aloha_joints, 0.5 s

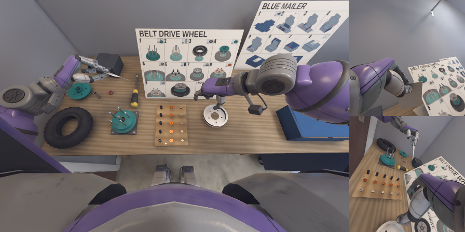R joints 54 69 -62 136 66 -49 1, 315 -122 144, 3 4 -100, 47 88 5, 45, tips 15 6 124, 15 87 126, 6 44 74, -10 41 66. L joints -15 53 16 116 131 -29 -54, 400 252 217, 43 -67 -60, -70 17 -69, 0, tips 16 -39 124, 17 -51 125, 6 -44 67, -10 -42 60. Torso joints 525. Base. Head 0 66. Camera 82 1 537, 41 0 -91, 0 -100 0
[-0.256, 0.919, 0.280, 2.029, 2.289, -0.507, -0.939, 0.00, 0.016, -0.039, 0.124, 0.017, -0.051, 0.125, 0.006, -0.044, 0.067, -0.010, -0.042, 0.060, 0.935, 1.207, -1.084, 2.375, 1.154, -0.862, 0.019, 0.47, 0.015, 0.006, 0.124, 0.015, 0.087, 0.126, 0.006, 0.044, 0.074, -0.010, 0.041, 0.066, 0.525, 0.000, 0.000, 0.000, -0.001, 1.149]

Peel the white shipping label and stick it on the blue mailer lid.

[-0.258, 0.919, 0.281, 2.030, 2.288, -0.506, -0.939, 0.00, 0.016, -0.042, 0.123, 0.017, -0.048, 0.124, 0.006, -0.044, 0.067, -0.010, -0.042, 0.060, 0.934, 1.209, -1.084, 2.376, 1.154, -0.860, 0.019, 0.46, 0.015, 0.006, 0.124, 0.015, 0.088, 0.126, 0.006, 0.044, 0.074, -0.010, 0.041, 0.066, 0.525, -0.011, -0.023, 0.010, -0.001, 1.148]
